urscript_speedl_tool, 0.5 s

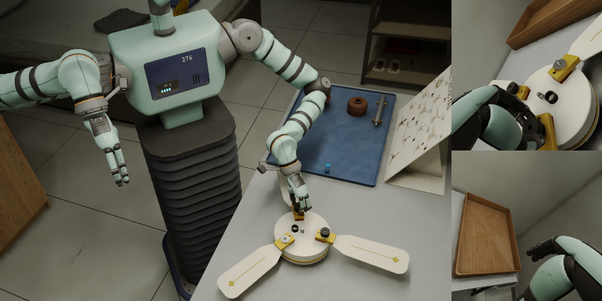R -282 601 638, 0 100 0, 37 0 -93, 81, tips 13 -10 103, 18 89 104, 3 90 105. L 125 1034 855, 1 100 0, -52 0 85, 20, tips 13 -23 104, 17 -55 105, 3 -55 104. Base. Camera 1938, -6 67 74, 100 10 0

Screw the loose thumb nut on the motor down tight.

speedl(in_tool([0.000, 0.001, 0.000, 0.00, 0.00, 0.00]), a=5) # right
rq_move(0) # right
set_thumb([0.000, 0.000, 0.000]) # right
set_index([0.000, 0.000, 0.000]) # right
set_middle([0.000, 0.000, 0.000]) # right
speedl(in_tool([0.001, 0.002, 0.003, 0.00, 0.00, 1.84]), a=5) # left
rq_move(240) # left
set_thumb([-0.003, 0.017, 0.008]) # left
set_index([0.000, -0.012, 0.006]) # left
set_middle([0.000, -0.004, 0.004]) # left
set_base([0.000, 0.000, 0.000])
